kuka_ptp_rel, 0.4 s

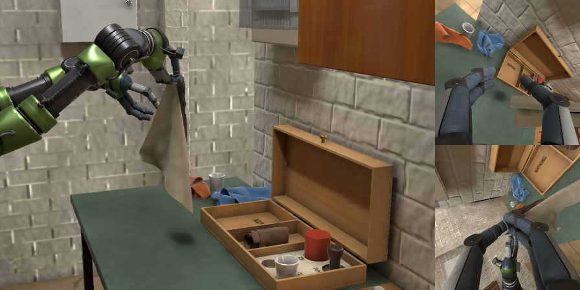R joints -5 -10 138 51 -48 141, 513 -58 435, 60 51 -61, -47 -40 -79, 0, tips 0 -3 145, 12 2 146, -12 3 147. L joints 7 -22 129 66 -54 83, 504 155 322, 77 -17 -61, 25 -81 54, 41, tips 0 30 146, 12 -28 146, -12 -28 147. Torso joints 773. Base. Camera 109 -1396 586, 35 91 -23, 93 -36 0

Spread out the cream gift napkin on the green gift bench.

R: PTP_REL {A1 3.49, A2 0.64, A3 0.49, A4 2.76, A5 -2.88, A6 -0.95}
L: PTP_REL {A1 -0.15, A2 -0.90, A3 -2.33, A4 5.33, A5 5.92, A6 9.68}
L: GRIP(40.9)
